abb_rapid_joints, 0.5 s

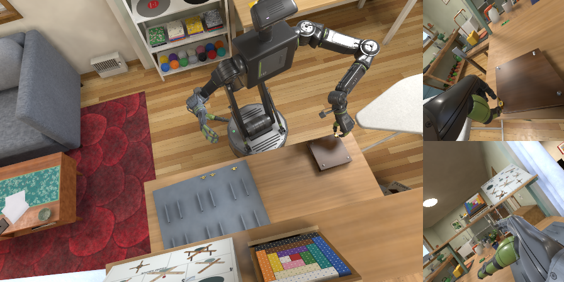R joints -24 26 72 142 86 -49 57, 316 -398 1210, 79 61 -8, 60 -73 32, 96, tips 15 -12 123, 21 106 124, 4 106 125, -13 107 122, -28 104 102. L joints 81 44 -93 111 44 -76 82, 517 166 933, 0 -1 -100, -99 -14 0, 9, tips 15 -29 124, 16 -64 125, 6 -44 74, -10 -41 66, -21 -39 60. Torso joints 444. Base. Camera 813 -540 2226, -42 7 -91, 44 89 -14
T_ROB_R: MoveAbsJ [-23.9,26.2,72.0,142.4,86.2,-48.8,56.8], vmax, fine, tool0;
T_ROB_R: g_MoveTo 96.0;
T_ROB_R: Set_thumb [14.9,-12.0,123.1];
T_ROB_R: Set_index [21.1,105.6,124.2];
T_ROB_R: Set_middle [3.9,106.3,125.3];
T_ROB_R: Set_ring [-12.6,106.7,121.6];
T_ROB_R: Set_little [-28.2,104.4,102.2];
T_ROB_L: MoveAbsJ [80.7,44.5,-92.7,110.5,43.6,-75.6,81.7], vmax, fine, tool0;
T_ROB_L: g_MoveTo 9.4;
T_ROB_L: Set_thumb [15.2,-29.3,124.4];
T_ROB_L: Set_index [15.6,-63.8,125.5];
T_ROB_L: Set_middle [6.4,-43.5,74.1];
T_ROB_L: Set_ring [-9.6,-40.6,66.3];
T_ROB_L: Set_little [-21.5,-39.4,59.5];
Set_torso [444.4];
Set_base [0.0,0.0,0.0];

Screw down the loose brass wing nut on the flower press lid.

T_ROB_R: MoveAbsJ [-23.9,26.1,72.0,142.5,86.2,-48.8,56.8], vmax, fine, tool0;
T_ROB_L: MoveAbsJ [79.2,28.7,-89.7,97.5,48.7,-107.3,121.9], vmax, fine, tool0;
T_ROB_L: g_MoveTo 9.0;
T_ROB_L: Set_thumb [15.7,-30.2,124.0];
T_ROB_L: Set_index [14.8,-63.3,125.2];
T_ROB_L: Set_middle [6.3,-43.6,74.0];
T_ROB_L: Set_ring [-9.6,-40.6,66.4];
T_ROB_L: Set_little [-21.1,-39.5,59.3];
Set_base [-0.1,-0.1,0.0];
